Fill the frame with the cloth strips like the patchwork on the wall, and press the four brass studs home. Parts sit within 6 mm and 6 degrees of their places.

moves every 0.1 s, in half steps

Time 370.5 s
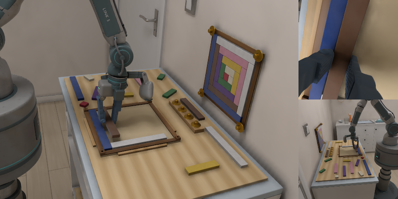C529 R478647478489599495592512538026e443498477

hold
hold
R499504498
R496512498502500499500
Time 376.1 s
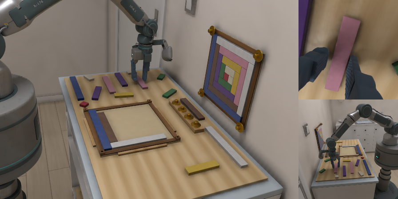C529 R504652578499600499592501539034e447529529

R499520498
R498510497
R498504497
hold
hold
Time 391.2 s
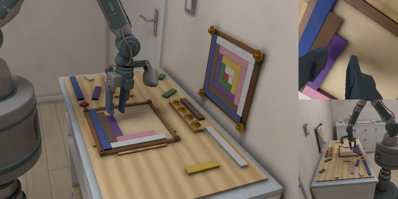C529 R485644492492599493579510561034e442498485

R496498631507418496500
R495498636507416496500
R495502636508414497500
R495506636509414499500
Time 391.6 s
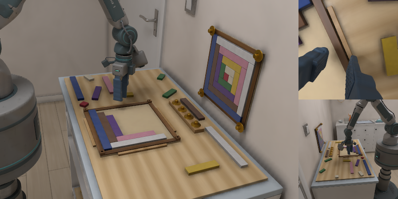C529 R484645523499600495522505598034e439500500

R495510626509422499500
R495514608507434500500
R496514576507452500500
R496510543506472501500
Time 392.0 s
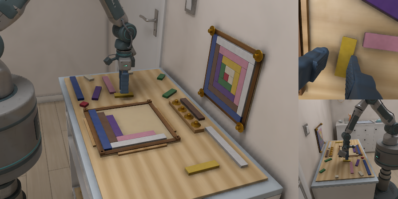C529 R483648544500600498478502598034e438505512

R499502517503488501500
R500500504503496501500
hold
hold
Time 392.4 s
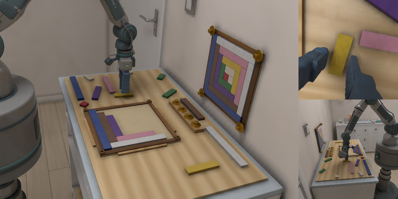C529 R483648545500600499475500597034e438506513

hold
hold
R498496497
R500496496
hold
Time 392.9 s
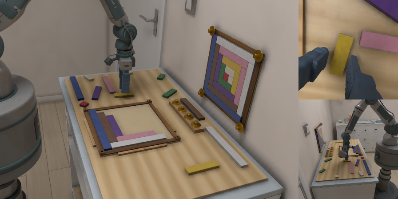C529 R484648545500600500475500597034e438506513

hold
hold
R498506497
R498514497
R499522498
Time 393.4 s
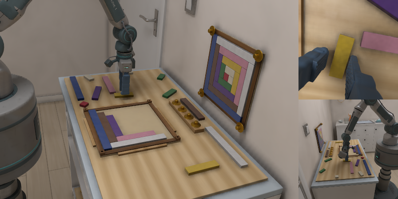C529 R484650545500600500475500597034e439507513

R499524498
R499522498
R499514498
hold
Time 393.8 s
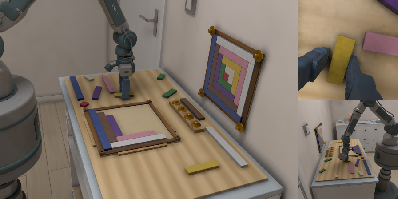C529 R484655545500600500475500597034e441510515

hold
R499500498500500500488
hold
hold
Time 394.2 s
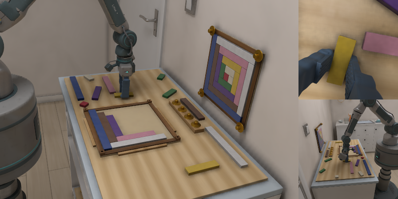C529 R484655545500600500475500597026e442510515

hold
R499498498
R498494497500500500495
R500486493
R502466477
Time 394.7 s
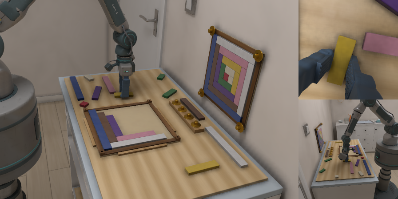C529 R484654544500600499475500597026e441509514

R508450457499498498500
R515448424496496498500
R523456395494494499500
R526472377493494500500
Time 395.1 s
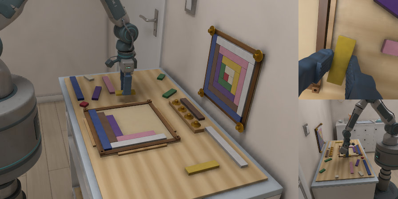C529 R487644530501600498473502596026e439501504

R528488368492492498500
R525498365492492498500
R525498365492492498500
R528502366492494498500
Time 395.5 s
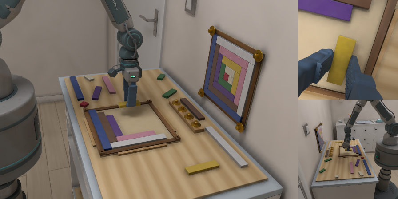C529 R492643502502600494467506594026e441498490

R527510371491494496500
R523516388493494497500
R518518410493494497500
R512512440
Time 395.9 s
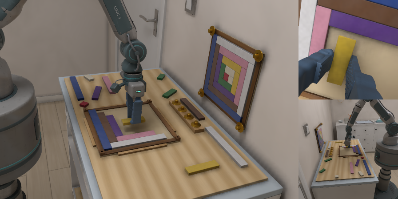C529 R497646478504599490464510593026e446500479

R505506471
hold
hold
R498498501
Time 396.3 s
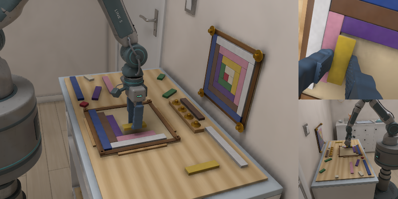C529 R498647475504599489463512592026e447501477

hold
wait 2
R497498502
hold
R497498502
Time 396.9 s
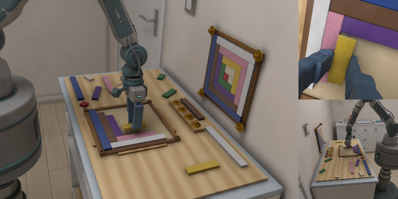C529 R498647475504599489463512592026e447501477

hold
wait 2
R498504501
R497510499
R497516499
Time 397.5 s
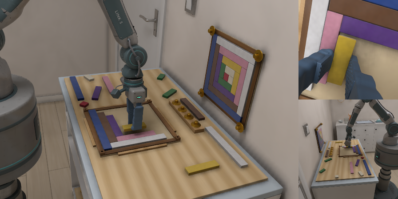C529 R498648475504599489463512592026e448502477

R497518499
R497516499
R498508497
R497502495
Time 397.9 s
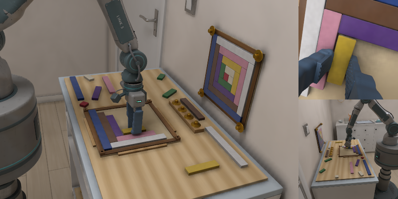C529 R498652474504599489463512592026e450504477

hold
R496498498
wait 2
R497498499500500500510
R497498499500500500508
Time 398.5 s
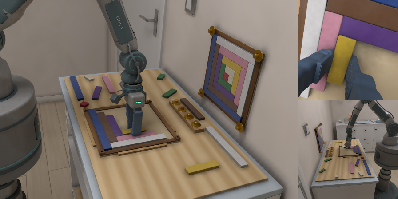C529 R498652474504599489463512592026e450504477

hold
hold
R498496501
R496494505
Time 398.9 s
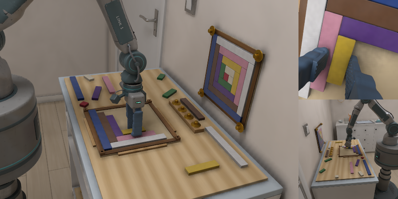C529 R498652474504599489463512592034e450504477

R495492508
R495490508
R498484504
R498472501
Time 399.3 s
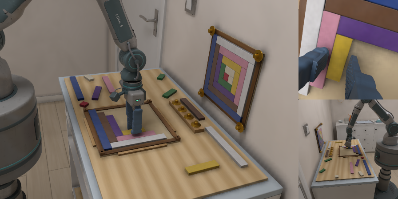C529 R497650475504599489463512592034e449503477

R499462506500498500500
R506462520500494500500
R514470541500492500500
R529484572503486501500
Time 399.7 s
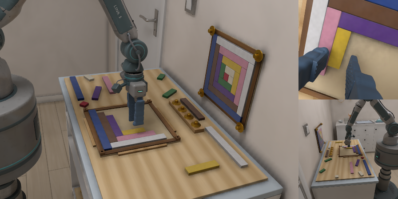C529 R499644479505599489460512591034e445499479

R542494599504480502500
R548498616504476502500
R550498622504474502500
R551498624507474503500
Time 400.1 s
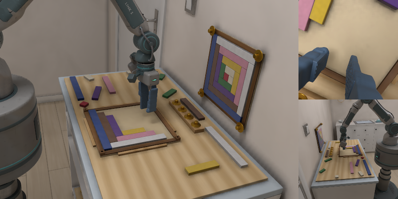C529 R509643502504600492445509583034e448505490

R552498626507472503500
R552498626507472503500
R552498626506474501500
R553504623506474501500
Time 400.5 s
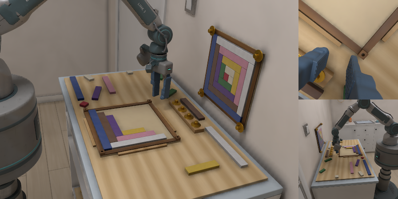C529 R521643529502600496430505571034e453515503

R550512620505474504500
R545518604505478504500
R537520583504482502500
R523514551504488500500
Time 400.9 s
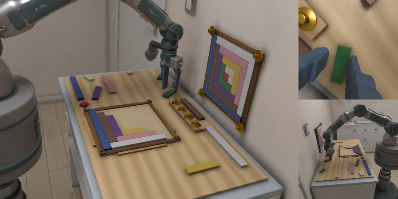C529 R531647551500600498419501558034e459532513

R511508524
R503500505
hold
R499498498500500500500
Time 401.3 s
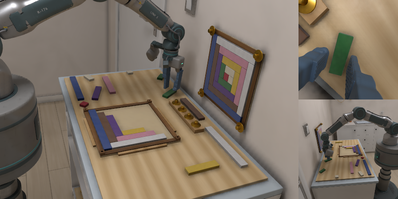C529 R532648555500600500418500557034e460535515

hold
hold
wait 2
R500496496
hold
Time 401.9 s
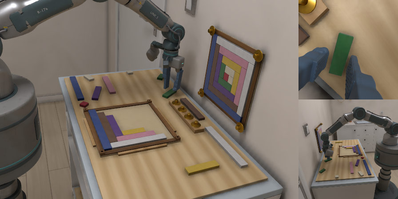C529 R532648555500600499418500557034e460535515

hold
hold
R498506497
R498514497
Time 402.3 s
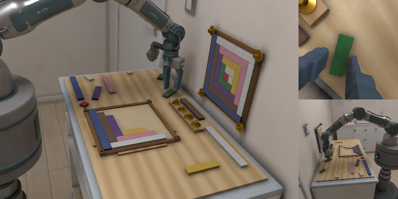C529 R532649554500600499418500557034e460535515

R498524497
R499524498
R499522498
R499514498
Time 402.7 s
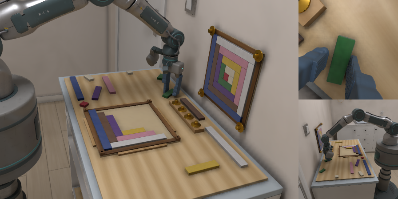C529 R532654554500600499418500557034e461538515

hold
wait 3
R497498499500500500488
hold
hold
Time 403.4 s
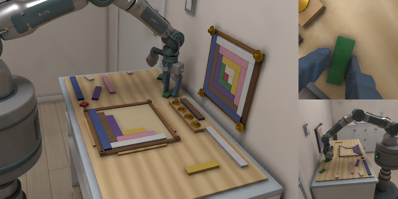C529 R532655554500600499418500557027e461539515

hold
hold
R499498498500500500495
R498496497
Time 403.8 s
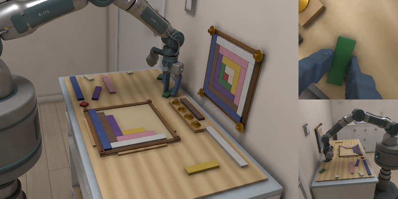C529 R532655554500600499417500556026e461539516

R498490497
R492476488500508500500
R483456473499522498500
R471444447499542498500
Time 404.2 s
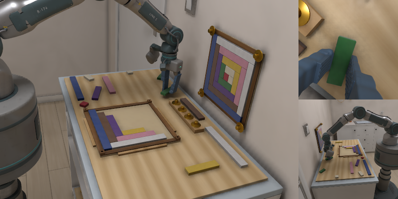C529 R530649550501600499424501565026e460533514

R457446421498566497500
R445460402496584498500
R438478392494592499500
R435492387496596500500
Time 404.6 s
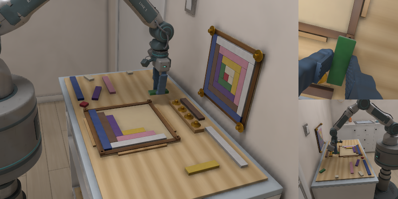C529 R518642530501600496476504597026e453516504

R434498386494596502500
R434498386494596502500
R434498386494598502500
R432502387492598503500
